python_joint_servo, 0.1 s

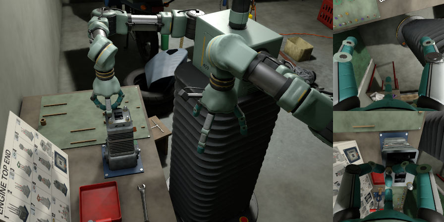R joints 95 25 -87 99 -123 116 85, 492 -85 234, 0 0 -100, -65 76 0, 20, tips 0 -18 133, 16 9 133, -15 9 133. L joints 126 63 -90 123 -109 135 -76, 339 302 385, 0 0 -100, 0 -100 0, 142, tips 0 82 147, 71 -41 147, -71 -41 147. Torso joints 379. Base. Camera 790 778 971, -41 -66 -63, -86 51 3
right.servo_j([1.659, 0.435, -1.521, 1.720, -2.152, 2.018, 1.485])
right.gripper.move(0.020)
right.move_thumb(0.000, -0.018, 0.133)
right.move_index(0.016, 0.009, 0.133)
right.move_middle(-0.015, 0.009, 0.133)
left.servo_j([2.190, 1.095, -1.579, 2.145, -1.904, 2.357, -1.319])
left.gripper.move(0.142)
left.move_thumb(0.000, 0.082, 0.147)
left.move_index(0.071, -0.041, 0.147)
left.move_middle(-0.071, -0.041, 0.147)
torso.move(0.379)
base.move(0.000, 0.000, 0.000)

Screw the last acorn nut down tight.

right.servo_j([1.710, 0.434, -1.592, 1.719, -2.074, 1.940, 0.971])
right.move_index(0.015, 0.009, 0.133)
right.move_middle(-0.016, 0.009, 0.132)
left.servo_j([2.194, 1.094, -1.580, 2.143, -1.904, 2.360, -1.321])
